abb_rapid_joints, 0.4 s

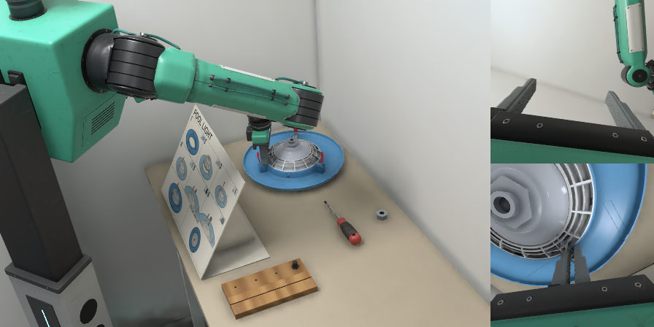R joints 52 40 -87 85 61 -67 -62, 554 -252 48, 0 -1 -100, -92 -38 0, 7. L joints -13 6 -32 129 68 -23 29, 412 -59 407, 57 -78 27, 14 -23 -96, 110. Torso joints 897. Base. Camera -864 -1083 1202, 69 44 -58, 47 -88 -10
T_ROB_R: MoveAbsJ [52.3,40.4,-87.3,85.1,61.3,-67.0,-62.4], vmax, fine, tool0;
T_ROB_R: g_MoveTo 7.5;
T_ROB_L: MoveAbsJ [-13.1,6.1,-31.5,129.2,68.4,-23.0,28.7], vmax, fine, tool0;
T_ROB_L: g_MoveTo 110.0;
Set_torso [897.4];
Set_base [0.0,0.0,0.0];

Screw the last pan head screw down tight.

T_ROB_R: MoveAbsJ [55.1,40.3,-91.5,84.8,63.2,-64.7,-95.8], vmax, fine, tool0;
T_ROB_R: g_MoveTo 12.5;
Set_base [-0.1,0.0,0.0];
